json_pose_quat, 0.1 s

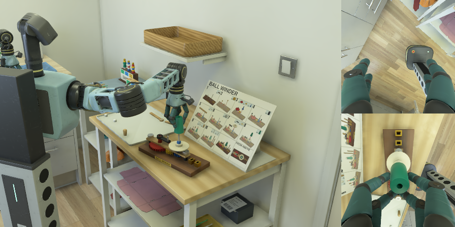R 239 -527 985, 0 0 -100, -92 40 0, 30, tips 19 -21 130, 19 25 131, -19 6 130, -19 -6 130. L 302 370 1047, 0 0 -100, 0 -100 0, 112, tips 19 66 131, 19 -66 131, -19 -66 131, -19 66 131. Base. Camera -1065 -976 1620, 86 31 -40, 34 -94 0
{"right": {"position": [0.239, -0.527, 0.985], "rotation": [0.000, -0.548, 0.836, 0.001], "gripper": 0.030, "thumb": [0.019, -0.021, 0.130], "index": [0.019, 0.025, 0.131], "middle": [-0.019, 0.006, 0.130], "ring": [-0.019, -0.006, 0.130]}, "left": {"position": [0.302, 0.370, 1.047], "rotation": [0.000, -1.000, 0.000, 0.000], "gripper": 0.112, "thumb": [0.019, 0.066, 0.131], "index": [0.019, -0.066, 0.131], "middle": [-0.019, -0.066, 0.131], "ring": [-0.019, 0.066, 0.131]}, "base": [0.000, 0.000, 0.000]}

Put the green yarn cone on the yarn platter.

{"right": {"position": [0.239, -0.526, 0.948], "rotation": [0.000, -0.548, 0.836, 0.000], "gripper": 0.015, "thumb": [0.019, -0.013, 0.128], "index": [0.019, 0.011, 0.127], "middle": [-0.019, -0.005, 0.125], "ring": [-0.019, 0.005, 0.125]}}
